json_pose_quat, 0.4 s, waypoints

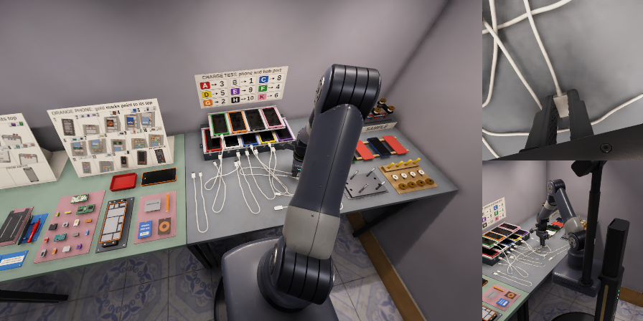R 448 -193 12, -1 1 -100, 89 -45 -1, 15. Base. Head -11 52. Camera 15 138 735, 60 -12 -79, -19 -98 0
{"arm": {"position": [0.448, -0.193, 0.012], "rotation": [0.006, -0.851, -0.525, 0.002], "gripper": 0.015}, "base": [0.000, 0.000, 0.000], "head": [-0.190, 0.909]}

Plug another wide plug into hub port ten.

{"arm": {"position": [0.453, -0.194, 0.109], "rotation": [0.003, -0.770, -0.638, 0.000], "gripper": 0.000}, "head": [-0.191, 0.908]}
